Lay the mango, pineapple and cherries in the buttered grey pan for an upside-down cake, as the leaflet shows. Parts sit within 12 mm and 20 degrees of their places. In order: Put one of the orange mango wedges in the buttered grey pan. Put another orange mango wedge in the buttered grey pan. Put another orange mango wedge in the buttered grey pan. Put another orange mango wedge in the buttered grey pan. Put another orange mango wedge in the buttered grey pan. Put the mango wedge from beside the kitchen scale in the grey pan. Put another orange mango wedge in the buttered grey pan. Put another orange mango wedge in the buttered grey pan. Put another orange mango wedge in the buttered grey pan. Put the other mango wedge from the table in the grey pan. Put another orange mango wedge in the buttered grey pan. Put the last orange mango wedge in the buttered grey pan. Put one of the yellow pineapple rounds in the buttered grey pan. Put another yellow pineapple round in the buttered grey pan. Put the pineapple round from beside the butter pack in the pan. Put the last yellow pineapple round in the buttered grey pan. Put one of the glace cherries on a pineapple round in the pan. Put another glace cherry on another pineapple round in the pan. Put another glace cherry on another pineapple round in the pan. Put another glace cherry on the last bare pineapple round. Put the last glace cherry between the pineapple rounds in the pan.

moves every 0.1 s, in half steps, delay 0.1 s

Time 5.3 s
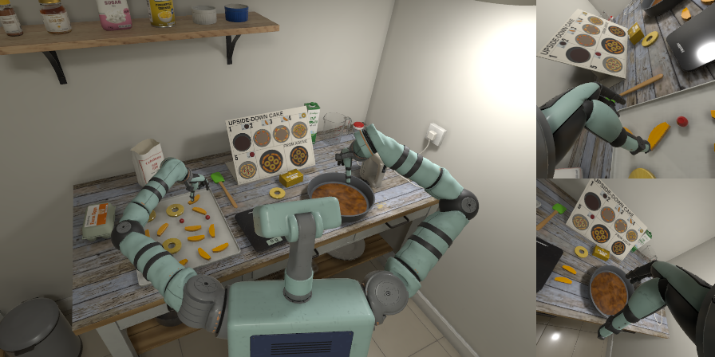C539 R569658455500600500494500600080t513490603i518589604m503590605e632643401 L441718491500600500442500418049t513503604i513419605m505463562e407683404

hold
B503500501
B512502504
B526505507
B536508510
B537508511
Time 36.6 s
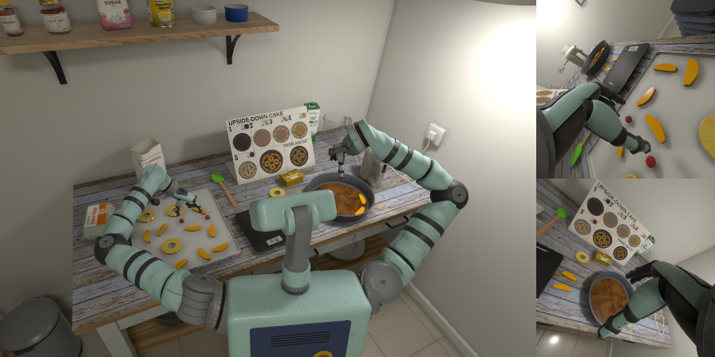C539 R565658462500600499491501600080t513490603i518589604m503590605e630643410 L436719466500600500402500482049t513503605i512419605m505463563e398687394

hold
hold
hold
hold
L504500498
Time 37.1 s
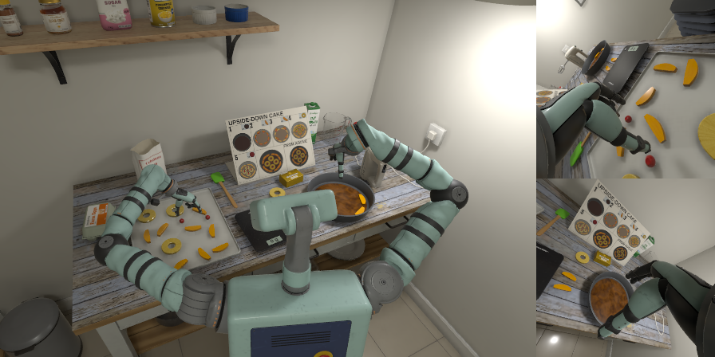C539 R564658461500600500490500600080t513490603i518589604m503590605e630643410 L435719466501600500402501482049t513503605i512419605m505463563e398687394

L506522499500502500500
L507548501
L507566501501502502500
L506572499501502502500
L504558498
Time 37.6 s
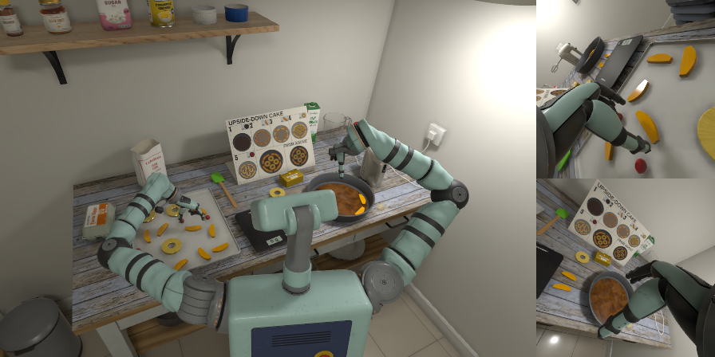C539 R564658462500600500491500600080t513490603i518589604m503590605e630643410 L436733467500600500401500484049t513503605i512419605m505463563e398694395

L501540497
L501518497
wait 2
Lt500498500i500502500
Lt500496500i500505500
Lt500496500
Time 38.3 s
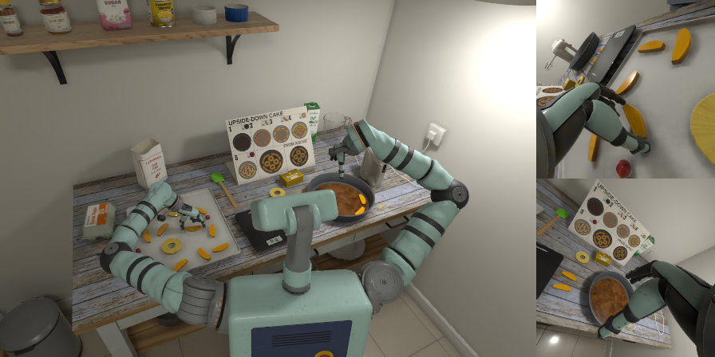C539 R564658462500600500491500600080t513490603i518589604m503590605e630643410 L436739467500600500401500484046t513501605i513421605m505463563e399696394

Lt500496500i500504500
Lt500496500i500504500
Lt500499500i500501500
Lt500497500i500504500m500500499
Lt500493500i500508500m500500497
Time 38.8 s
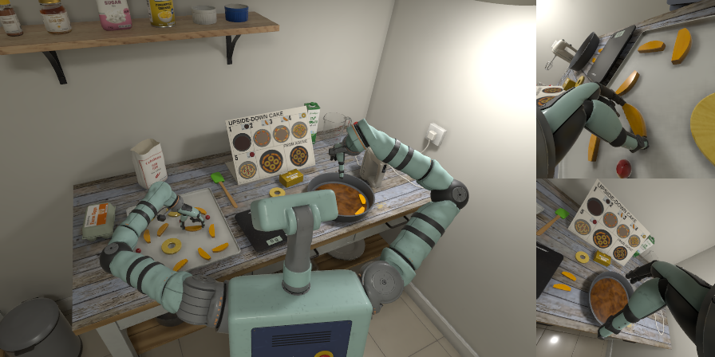C539 R564658462500600500491500600080t513490603i518589604m503590605e630643410 L436739467500600500401500484042t513498605i512424605m505463562e399696394

hold
L501490497t500491500i501509500m500500497
L501480497t500491500i501509500m500500497
L501470497t500491500
L502460499m500500497
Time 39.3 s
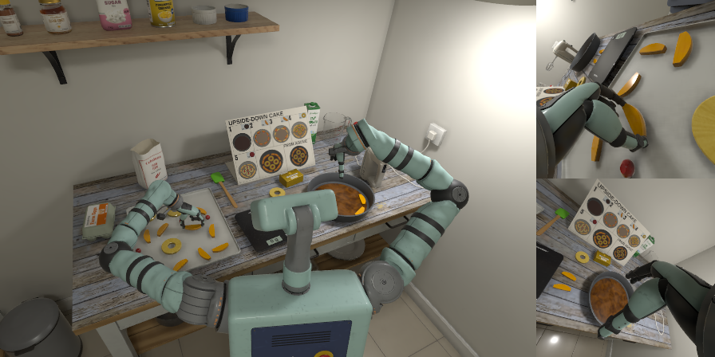C539 R564658462500600500491500600080t513490603i518589604m503590605e630643410 L436736467500600500401500484039t513496604i513426605m505463558e398695394

L502446499
L501436497
L501434497i500509500m500500498
L501442497
L501464497
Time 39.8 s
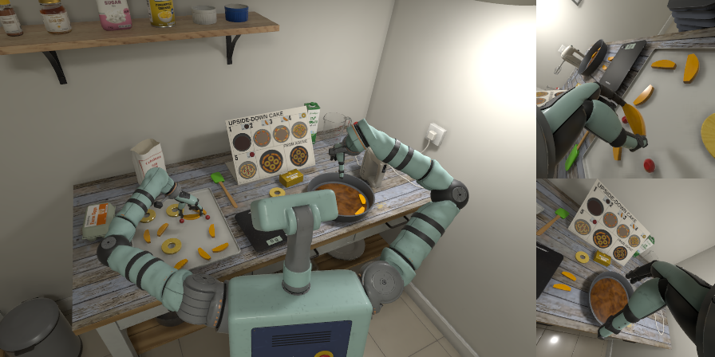C539 R564658461500600500491500600080t513490603i518589604m503590605e630643410 L436720467500600500401500484039t513496604i512426605m505463555e399688395

Lm500499498
hold
hold
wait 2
B501495499
B504486496
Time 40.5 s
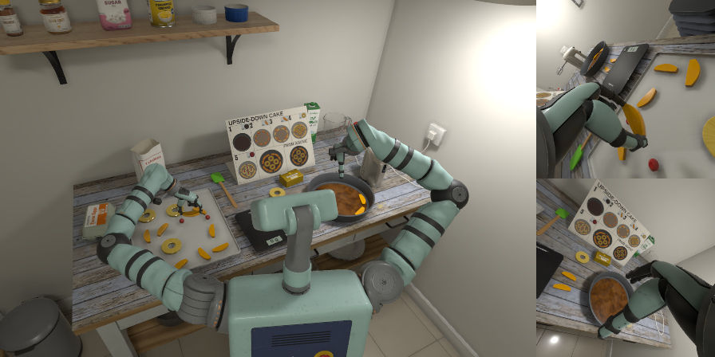C539 R564658461500600500491500600080t513490603i518589604m503590605e631643410 L436719467500600500401500484039t513496604i512426605m505462553e400687396

B506476493
B508467491
B511458489
B513451487
B514445485
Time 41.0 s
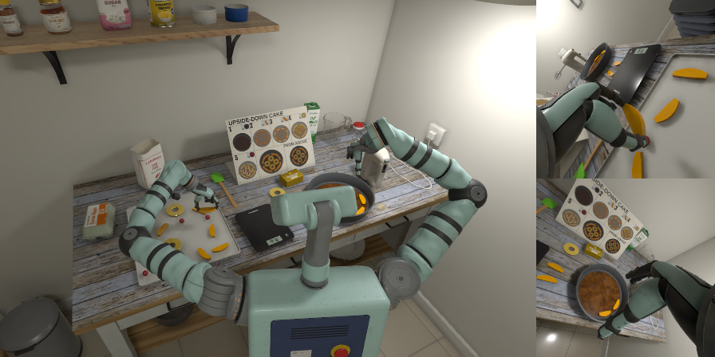C539 R586658466500600500494500600080t513490603i518589604m503590605e653643413 L458719476500600500401500487039t513496604i512426605m505462553e421687408

B515440484
B515437483
B516436483
B516436483
B515438483
